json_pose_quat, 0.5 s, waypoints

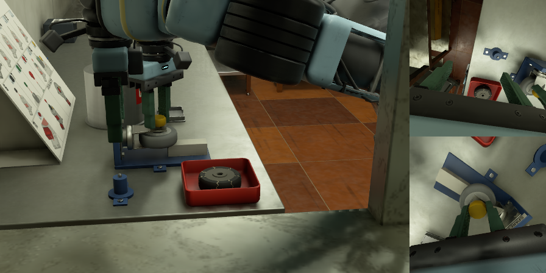R 529 -35 82, 1 -1 -100, 55 83 0, 31. L 559 185 154, -1 0 -100, 16 -99 -1, 92. Camera 374 1003 451, 6 -93 -36, -100 -6 -1
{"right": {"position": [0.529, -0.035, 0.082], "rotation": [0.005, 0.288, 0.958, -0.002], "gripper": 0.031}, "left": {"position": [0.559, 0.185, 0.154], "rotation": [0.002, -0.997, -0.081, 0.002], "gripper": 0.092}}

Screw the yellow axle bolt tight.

{"right": {"position": [0.527, -0.034, 0.081], "rotation": [0.002, 0.743, 0.669, 0.003], "gripper": 0.001}, "left": {"position": [0.559, 0.185, 0.155]}}
